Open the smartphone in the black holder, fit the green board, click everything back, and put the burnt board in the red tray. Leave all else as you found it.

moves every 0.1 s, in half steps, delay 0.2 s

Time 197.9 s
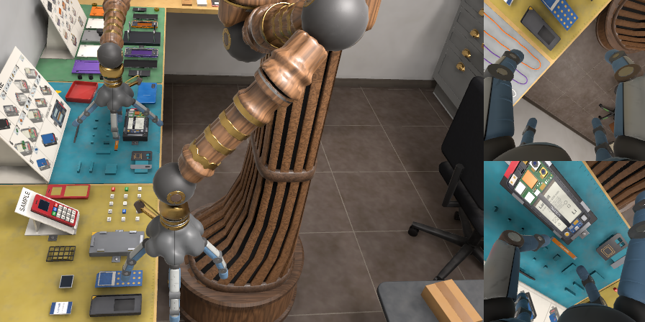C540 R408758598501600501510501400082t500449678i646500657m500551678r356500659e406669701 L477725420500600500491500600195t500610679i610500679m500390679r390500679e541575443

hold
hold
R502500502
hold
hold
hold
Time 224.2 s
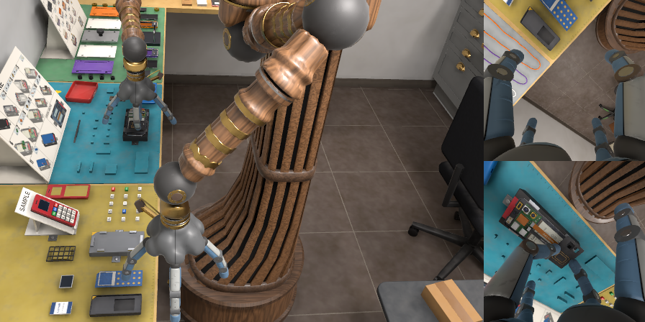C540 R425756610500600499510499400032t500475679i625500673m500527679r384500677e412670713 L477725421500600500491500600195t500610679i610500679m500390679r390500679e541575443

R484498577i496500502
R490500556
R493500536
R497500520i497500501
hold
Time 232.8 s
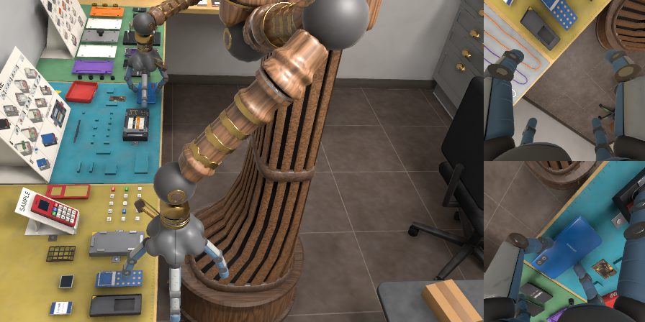C540 R422766678500600500400500491066t500457679i646500658m500543679r354500657e487677757 L477725421500600500491500600195t500610679i610500679m500390679r390500679e541575443

Rt500502499m500496499
Rt500506498i498500502m500490497r503500502
Rt500507498i495500504m500489496r505500504
Rt500508498i494500505m500489496r506500505
Rt500509497i494500505m500488496r508500506
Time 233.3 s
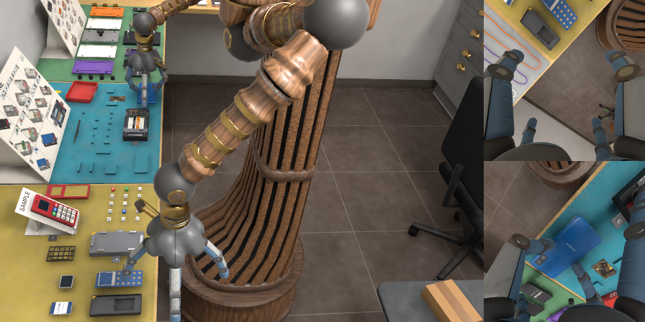C540 R422766678500600500400500491056t500462678i645500658m500537678r356500659e487677757 L477725421500600500491500600195t500610679i610500679m500390679r390500679e541576443

R502500500t500510496i492500506m500487495r508500506e494494502
R502498500i492500506m500485494r508500506
R502492502t500511496i493500505m500484494r508500505
R502486502t500512495i493500504m500483493r508500505
R502480502t500513495i494500504m500482493r508500505
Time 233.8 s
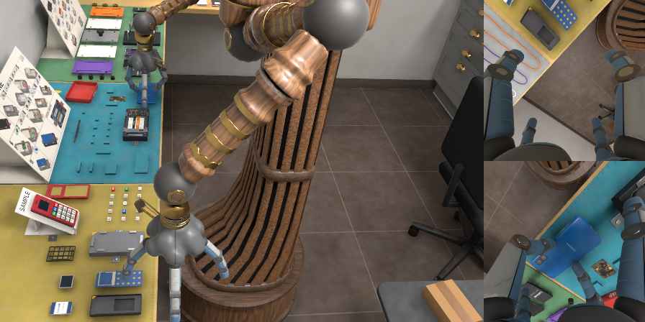C540 R422766678500600500400500491055t500462679i634500667m500537679r366500667e486676758 L477725421500600500491500600195t500610679i610500679m500390679r390500679e541576443

R500474500i494500504m500480492r508500505
R500468490t500514494i493500504m500479491r508500504
R501466476
R500474450t500515494m500478490r505500502
R498482426i495500502r504500502
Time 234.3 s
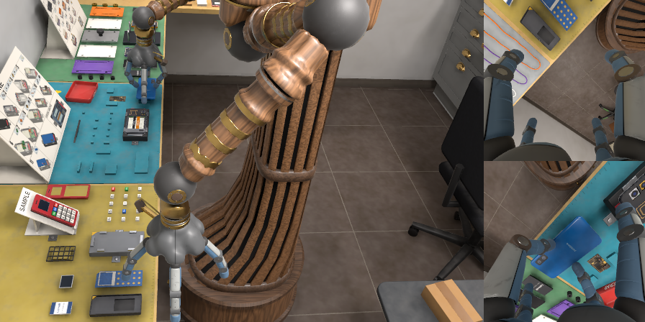C540 R422759676499600500400499491055t500463679i624500673m500537679r379500675e485674758 L477725421500600500491500600195t500610679i610500679m500390679r390500679e541575443

R497492410
R497498404500498500500i495500502
R499500402
R499500402e416546437
R499500402e418544430
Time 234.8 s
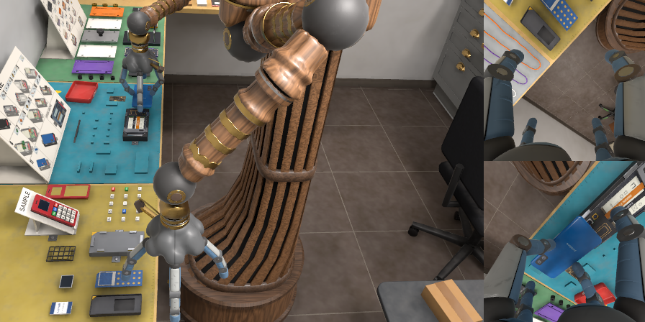C540 R421756654500600500400500491055t500463679i618500676m500537679r384500677e468683750 L477725421500600500491500600195t500610679i610500679m500390679r390500679e541575443

R497498406e426542426
R499500416498498500500e440538432
R500500430e450526441
R501500452e451500461
R501498470e451478479
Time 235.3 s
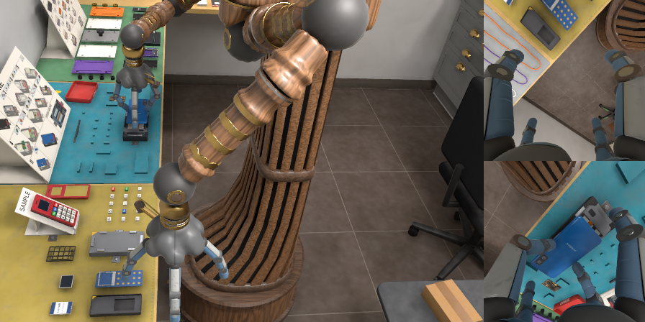C540 R421756628500600500400500490055t500463679i617500676m500537679r384500677e447695730 L477725421500600500491500600195t500610679i610500679m500390679r390500679e541575443

R502498486e470480491
hold
hold
hold
hold
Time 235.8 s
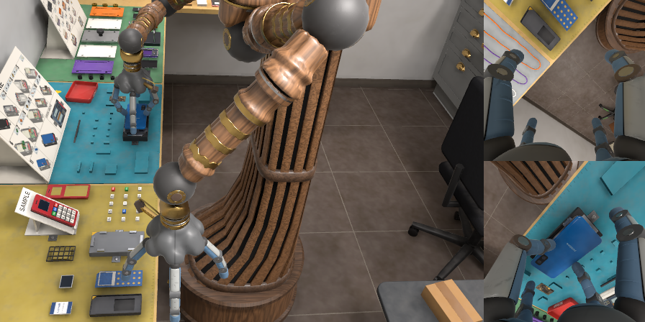C540 R420756622500600500400500490055t500463679i617500676m500537679r384500677e437693724 L477725421500600500491500600195t500610679i610500679m500390679r390500679e541575443

hold
R500510502
R498522502
R500524502
R502518504
R502512504
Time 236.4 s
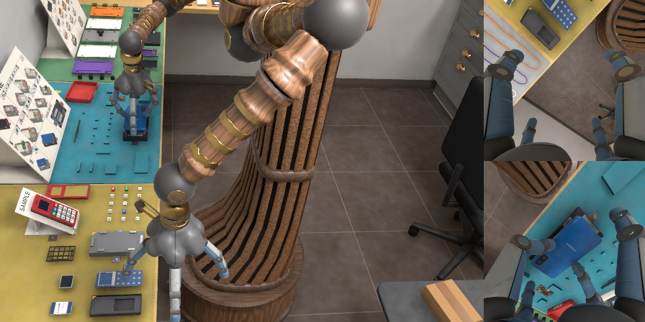C540 R420758622500600500401500490055t500463679i617500676m500537679r384500677e438694725 L477725421500600500491500600195t500610679i610500679m500390679r390500679e541575443

R500508502
R502508502
R502514502
R500520502
R500522502
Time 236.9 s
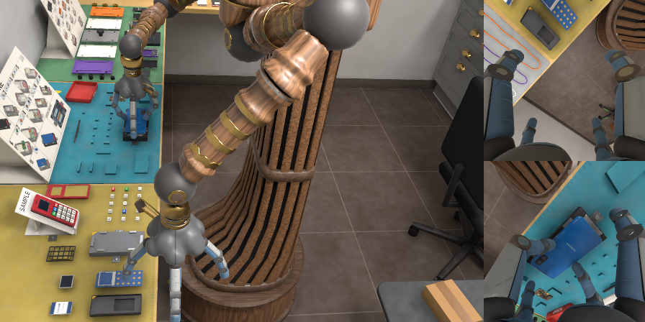C540 R420761622500600500401500490055t500463679i617500676m500537679r384500677e439695725 L477725421500600500491500600195t500610679i610500679m500390679r390500679e541575443

R502522502
R502520502
R500514502
R500508502
R502502502
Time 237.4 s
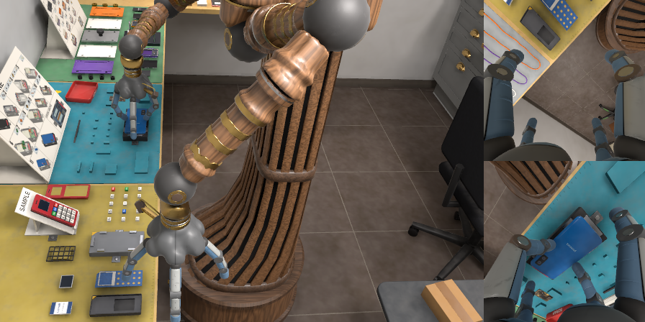C540 R420762622500600500401500490056t500463678i617500676m500538678r384500677e439695725 L477725421500600500491500600195t500610679i610500679m500390679r390500679e541575443

R502498502
R502496502
hold
R502496502
hold
hold
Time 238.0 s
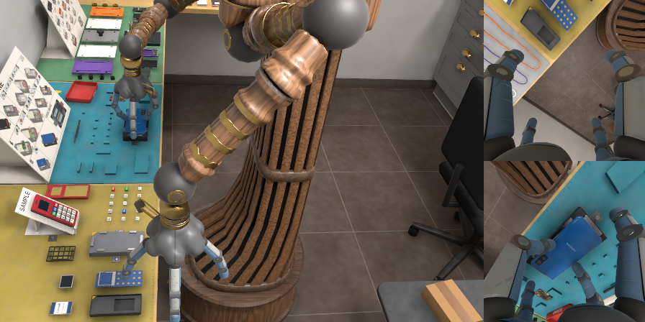C540 R420761622500600500401500490055t500463679i617500676m500538679r384500677e439695725 L477725421500600500491500600195t500610679i610500679m500390679r390500679e541575443

Rt500513494i502500499m500481491r498500499
R502498502t500506497i513500493m500490496r486500493
Rt500498499i520500488m500501499r478500487
Rt500495500i522500486m500505500r475500483
Rt500494501i518500487m500506500r482500486
Rt500496501i512500491
Ri506500495m500502500
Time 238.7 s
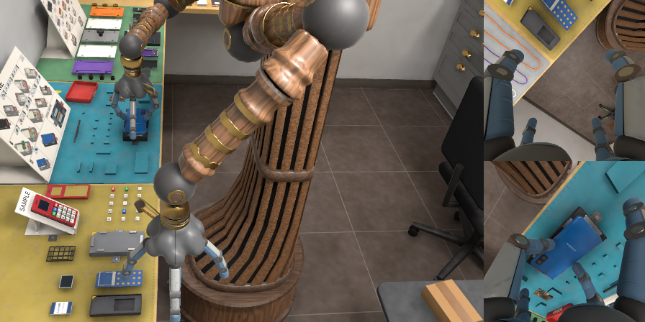C540 R420761622500600500401500490058t500461678i634500666m500538678r365500666e439695725 L477725421500600500491500600195t500610679i610500679m500390679r390500679e541575443

R500500502
hold
hold
R502496502
R502492502
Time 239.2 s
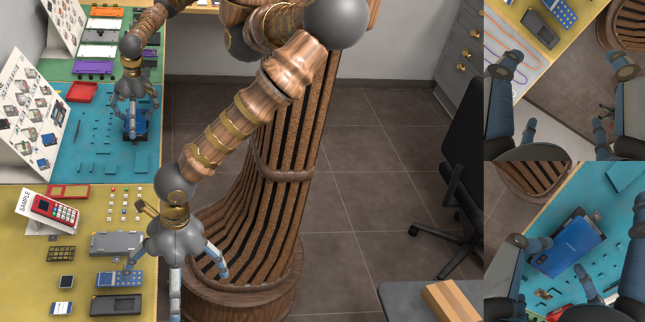C540 R420761622500600500401500490066t500457679i646500658m500543679r354500657e439695725 L477725421500600500491500600195t500610679i610500679m500390679r390500679e541575443

R502484502
R502478502
R502470502
R502466502e486486498
R502476502
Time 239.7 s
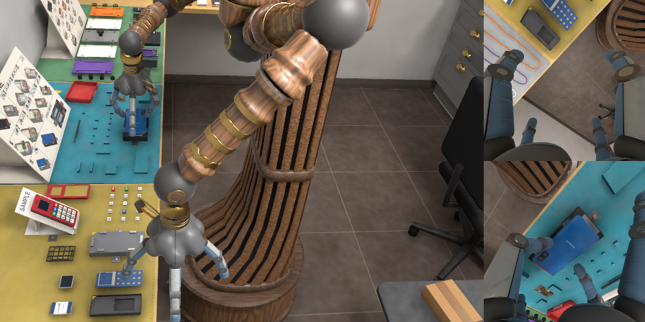C540 R420757622500600500401500490066t500457679i646500657m500543679r354500657e439694725 L477725421500600500491500600195t500610679i610500679m500390679r390500679e541575443

hold
hold
hold
R492500514t500506500m500495500
R481500529t500512500m500489500
R469498545t500513500m500488500
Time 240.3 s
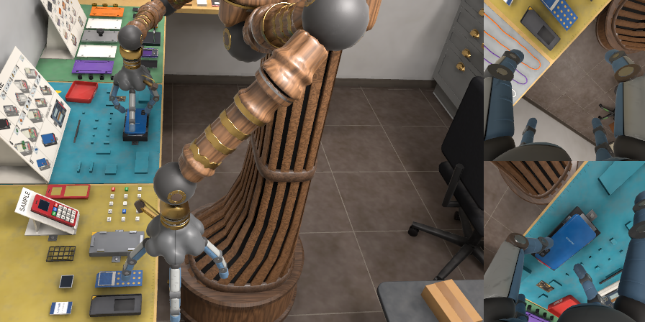C540 R420753622500600500401500490066t500457679i646500657m500543679r354500657e437692725 L477725421500600500491500600195t500610679i610500679m500390679r390500679e541575443

R460498559t500511500m500488500
R450500572m500495500
R444500580m500495500
R440500582t500505498i499500501m500493497r501500501e527462543
R442498582t500501500i501500500m500498500r499500500e525462539
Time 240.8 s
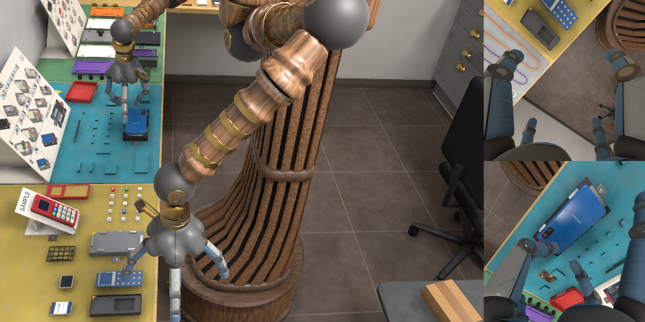C540 R410753635500600500401500490037t500473679i646500657m500529679r354500657e443687734 L477725421500600500491500600195t500610679i610500679m500390679r390500679e541575443

R442500582m500499500e523468533
R444504580e521474527
R454512567t500499500i499500501r501500501
R464522553
R479530531
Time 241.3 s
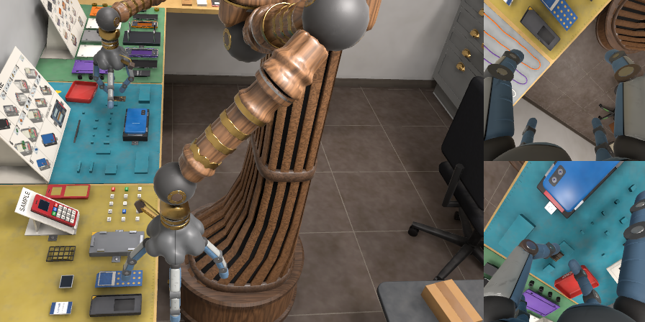C540 R394754657500600500401500490032t500475679i646500658m500526679r353500657e450678744 L477725421500600500491500600195t500610679i610500679m500390679r390500679e541576443

R492528514
R500514504
hold
R502500500
hold
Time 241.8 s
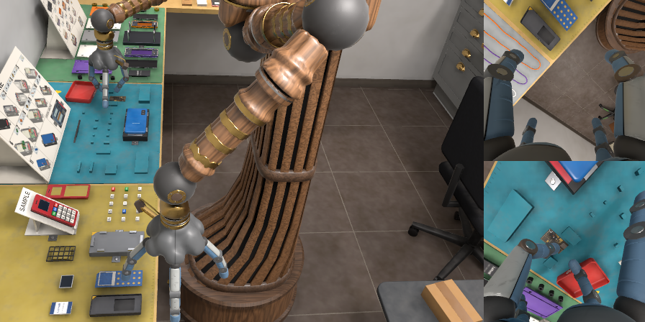C540 R388760664500600500401500490033t500474679i646500658m500526679r354500657e453678746 L477725421500600500491500600195t500610679i610500679m500390679r390500679e541576443

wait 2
Rt500505500m500495500
Rm500490500
Rt500505500m500495500
Rt500505500m500495500
Rt500505500m500497500
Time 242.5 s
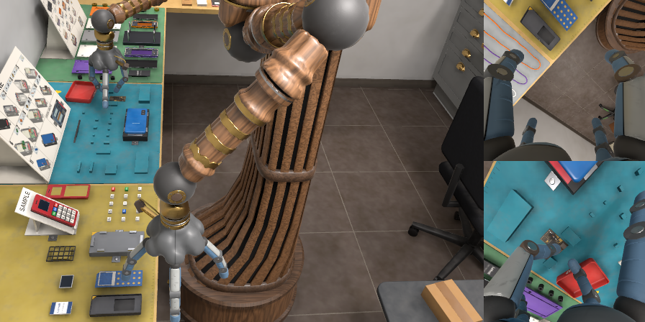C540 R388760664500600500401500490028t500476679i646500658m500524679r354500657e453678746 L477725421500600500491500600195t500610679i610500679m500390679r390500679e541576443

Rt500504498i499500500m500493497r501500501
Rt500502500i500500499m500498500r501500500
Rt500505497i499500500m500493496r501500501
Rt500500501i502500499m500501501r499500499
hold
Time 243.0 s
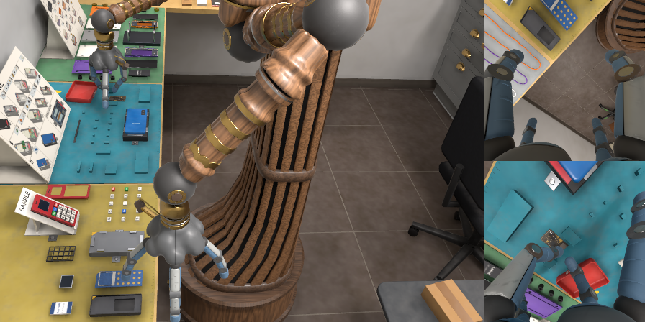C540 R388760664500600500401500490011t500484678i644500659m500515678r355500658e453678745 L477725421500600500491500600195t500610679i610500679m500390679r390500679e541576443

hold
hold
Rr498500498
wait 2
R504510502r497500497
R504522502
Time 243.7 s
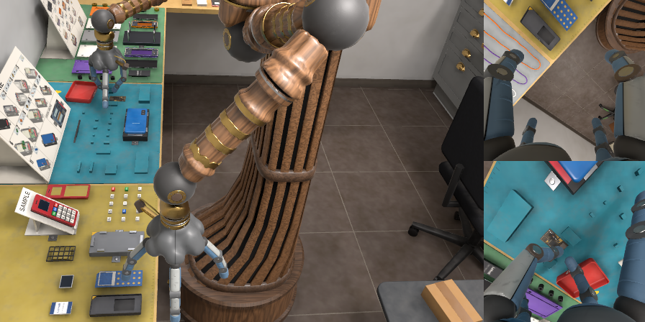C540 R388760664500600500401500490012t500484679i646500657m500515678r356500659e453678746 L477725421500600500491500600195t500610679i610500679m500390679r390500679e541576443

R502530502
R502534504500502500500
R502528504
R502518502
R502508502
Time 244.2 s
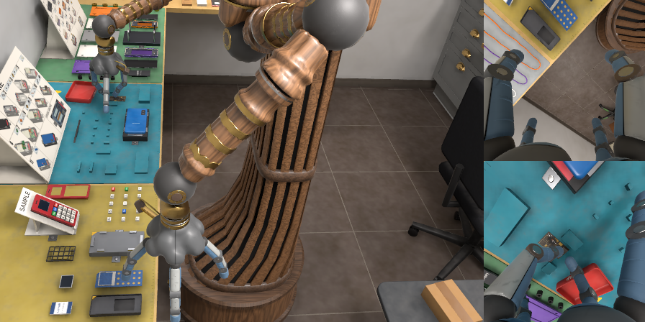C540 R388767664500600500400500491012t500484679i646500657m500515678r356500660e454682744 L477725421500600500491500600195t500610679i610500679m500390679r390500679e541576443

hold
hold
hold
Rt500505500m500496500r498500498
hold
Rt500505500m500496500
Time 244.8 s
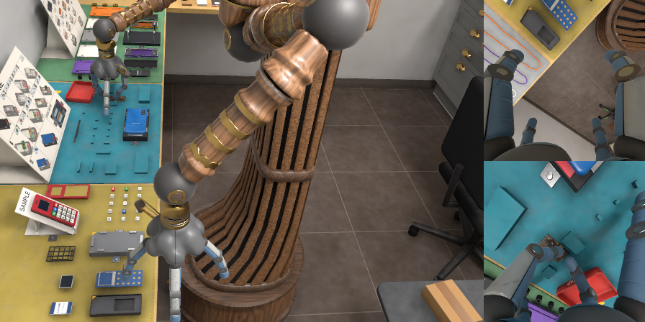C540 R388769664500600500400500491012t500484679i646500657m500515678r356500660e454683744 L477725421500600500491500600195t500610679i610500679m500390679r390500679e541576443

Rt500505500m500495500
Rt500505500
Rt500505500m500495500
Rt500504498m500493497
Rt500512493i496500503m500482489r500500499
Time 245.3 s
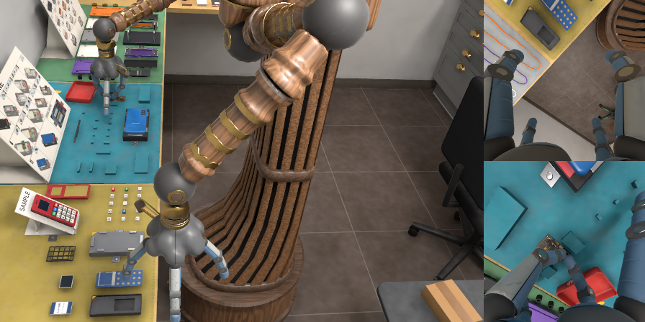C540 R388769664500600500400500491000t500492679i646500657m500510679r357500661e454683744 L477725421500600500491500600195t500610679i610500679m500390679r390500679e541576443

Rt500519487i493500506m500472480r504500503
R502502500t500521486i492500506m500470478r507500506
Ri492500506r506500505
Ri492500506r505500503
Ri492500505r504500503
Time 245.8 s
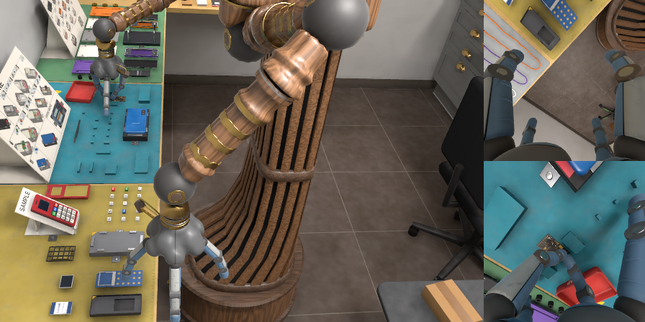C540 R388769664500600500400500491000t500494679i639500663m500508679r365500667e454683744 L477725421500600500491500600195t500610679i610500679m500390679r390500679e541576443

Ri492500505r503500502
Ri492500505
R502500502i492500505
R502496502i492500505e494492500
R502490502i491500504r501500501
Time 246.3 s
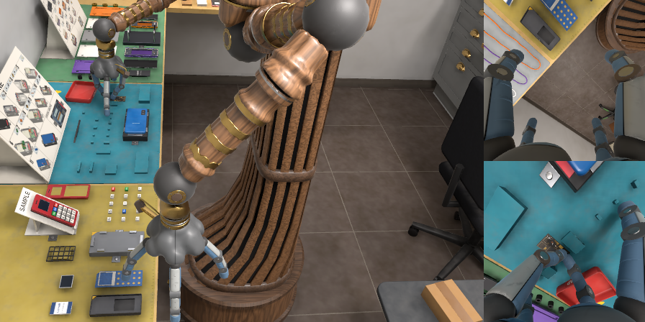C540 R388769664500600500400500491000t500494679i627500671m500508679r371500671e454683744 L477725421500600500491500600195t500610679i610500679m500390679r390500679e541576443

R502482502i493500503
R502476502i495500502r501500500
R502472500
R502472500r498500499
R500480502
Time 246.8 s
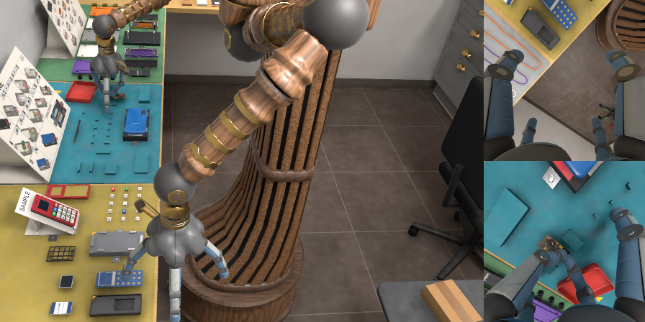C540 R388765664500600500400500491000t500494679i617500676m500508679r374500673e454681745 L477725421500600500491500600195t500610679i610500679m500390679r390500679e541575443

R500490502
hold
hold
R494496502500492500500
R484492502500484500500
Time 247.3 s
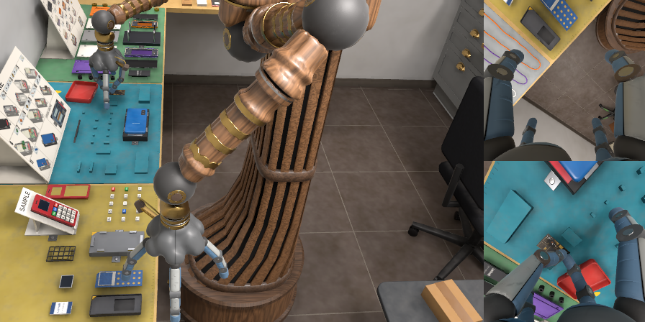C540 R388761664500600500400500491000t500494679i616500677m500508679r373500672e453679745 L477725421500600500491500600195t500610679i610500679m500390679r390500679e541575443

R470492503500476500500
R458496505500470500500
R446498506500466500500e458472487
R438498504500466500500e451470483
R432496506500466502500e451474479
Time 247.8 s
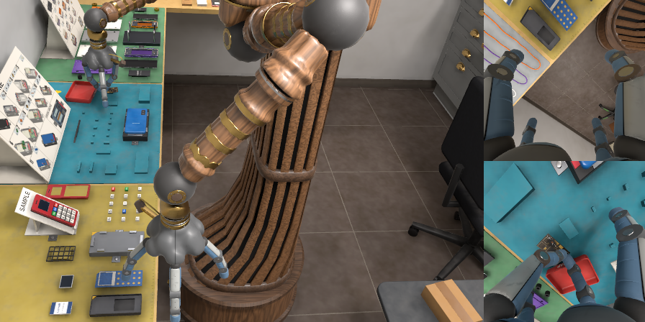C540 R380760665500600500405500470000t500494679i616500677m500508679r373500672e448675744 L477725421500600500491500600195t500610679i610500679m500390679r390500679e541575443

R432498506498466502500e455480477
R436498506500466500500
R442502504500468502500
R454506503500474502500
R466510505500480502500
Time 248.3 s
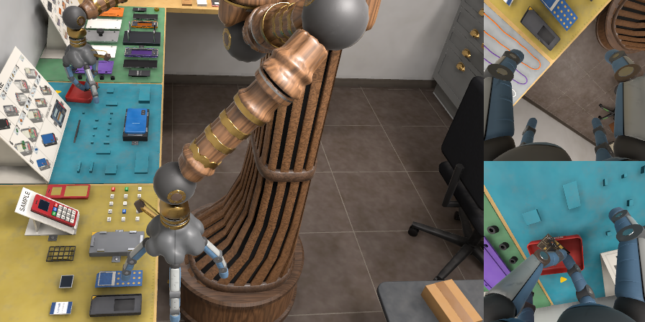C540 R362760666501600500419501441000t500494679i616500677m500508679r373500672e435668738 L477725421500600500491500600195t500610679i610500679m500390679r390500679e541575443

R482516505
R496524504
R502524502
R502518500
R502512502
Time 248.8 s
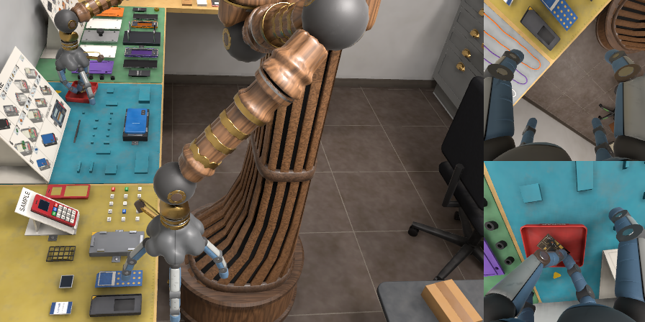C540 R355765666500600500427500432000t500494679i616500677m500508679r373500672e430669734 L477725421500600500491500600195t500610679i610500679m500390679r390500679e541575443

R502508502
R502506502
Re496496498
hold
hold
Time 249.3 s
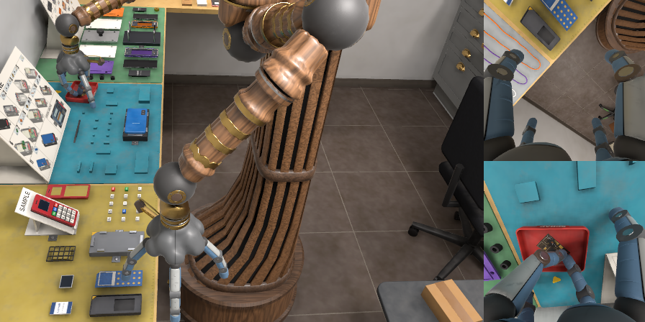C540 R355768666500600500427500432000t500494679i616500677m500508679r373500672e431671734 L477725421500600500491500600195t500610679i610500679m500390679r390500679e541575443

Rt500520487m500471479r498500498
Rt500513491i507500497m500479485r495500496
Rt500500497i520500489m500495495r485500489
Rt500491500i519500489m500506500r485500489
Rt500491501i519500487m500508501r487500490
Ri514500489r494500495
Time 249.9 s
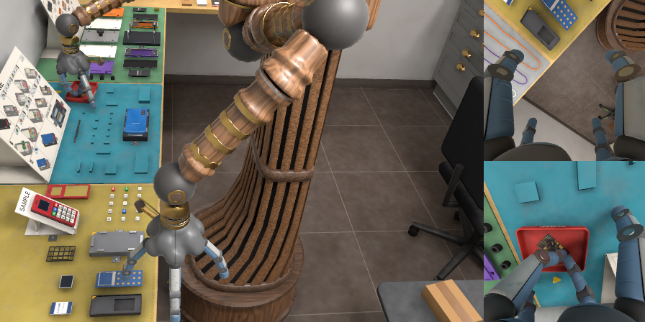C540 R355768666500600500427500432000t500493678i623500673m500508678r372500672e430670734 L477725421500600500491500600195t500610679i610500679m500390679r390500679e541575443

Rr493500494
Rt500499500r494500495
hold
Ri501500499
hold
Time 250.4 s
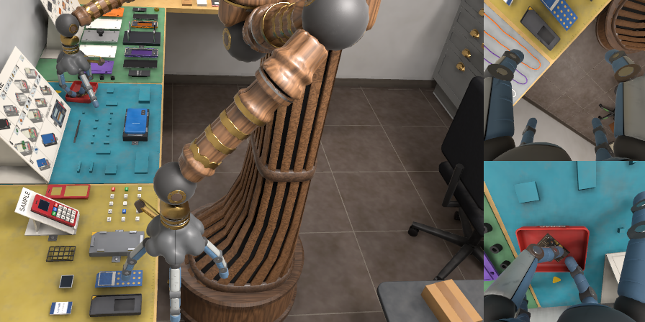C540 R355768666500600500427500432012t500484679i644500659m500516679r357500660e430670734 L477725421500600500491500600195t500610679i610500679m500390679r390500679e541575443

R502496502
R502490502
R502482502
R502474502
R502468502
R502464500
